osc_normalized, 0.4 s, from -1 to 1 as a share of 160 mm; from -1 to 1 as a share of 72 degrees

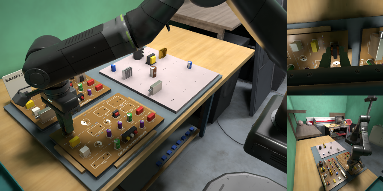R 580 451 820, 0 0 -100, 100 -1 0, 19. Camera 112 680 1291, 50 -62 -60, -77 -64 1

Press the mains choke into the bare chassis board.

[0.000, 0.000, -0.031, 0.000, 0.000, 0.000, 1.00]
